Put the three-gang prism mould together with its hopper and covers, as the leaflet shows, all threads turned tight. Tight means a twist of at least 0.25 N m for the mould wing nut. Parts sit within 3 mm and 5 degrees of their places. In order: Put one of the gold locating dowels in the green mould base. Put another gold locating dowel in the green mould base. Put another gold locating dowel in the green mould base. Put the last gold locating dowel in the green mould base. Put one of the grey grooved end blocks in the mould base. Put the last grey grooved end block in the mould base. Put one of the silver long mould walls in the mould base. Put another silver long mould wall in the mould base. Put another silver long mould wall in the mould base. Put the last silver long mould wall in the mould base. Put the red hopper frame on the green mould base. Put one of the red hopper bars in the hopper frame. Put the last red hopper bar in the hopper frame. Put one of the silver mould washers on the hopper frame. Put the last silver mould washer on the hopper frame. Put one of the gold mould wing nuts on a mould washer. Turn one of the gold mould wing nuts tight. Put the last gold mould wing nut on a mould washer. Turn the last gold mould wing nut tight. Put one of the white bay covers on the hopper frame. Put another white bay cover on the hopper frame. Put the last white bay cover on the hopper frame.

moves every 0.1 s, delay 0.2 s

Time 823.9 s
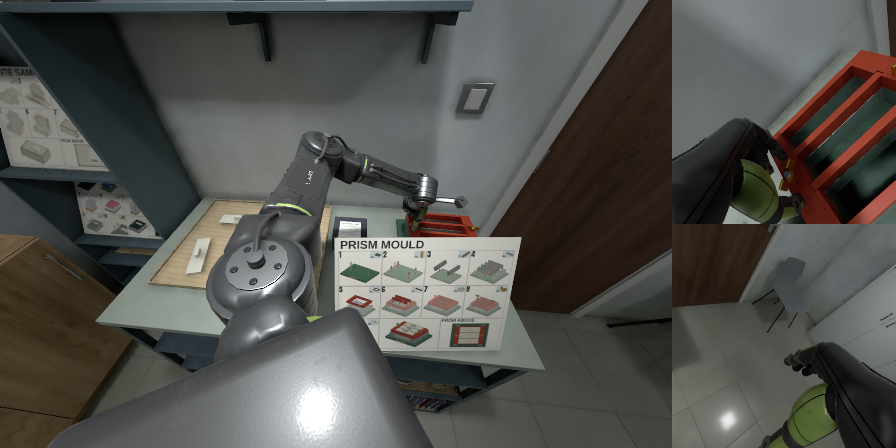C543 R611555173500600500591500542096t515488623i521606624m504606625r487607622l472604602e562551107 L570632392502600499470499405028t515483625i515424625m507457575r490460566l479461560e491555358 E566543

L500499500500501500500t500494500i500505500
Lt500495500i500505500
L499499499t500496500i500505500
Lt500495500i500505500
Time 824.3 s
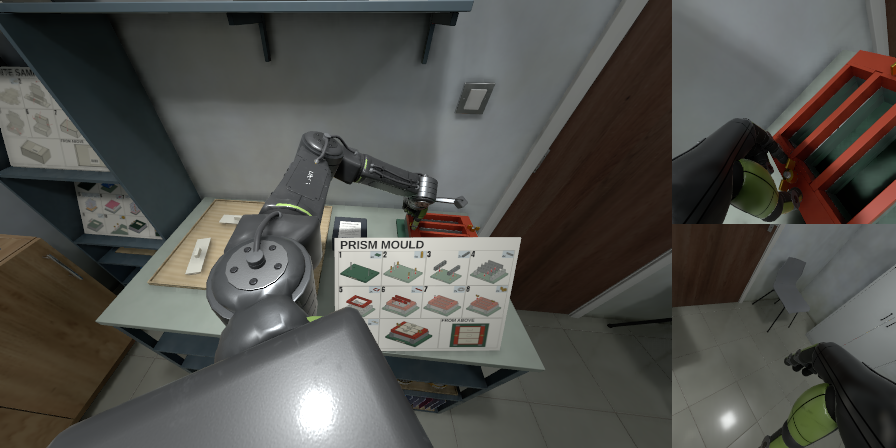C543 R611555173500600500591500542096t515488623i521606624m504606625r487607622l472604602e562552107 L570632393502600498469499405017t515475625i515430625m507457575r490460566l479461560e491555358 E566543

L499499500500501500500t500495500i500505500
L499499500t500495500i500505500
L499499500500502500500t499495500i500505500
L499499499500508500500t500495500i501505500
